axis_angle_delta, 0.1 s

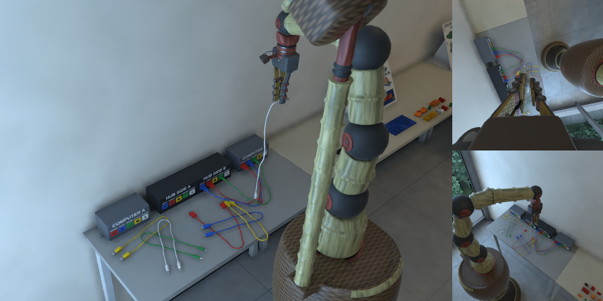R 474 -117 559, 1 -1 -100, -99 13 -1, 10. Base. Camera -592 879 1423, 65 -46 -61, -57 -82 3

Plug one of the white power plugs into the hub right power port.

position: 0.0 0.0 0.0; gripper: 0.7
base: 0.0 0.0 0.0
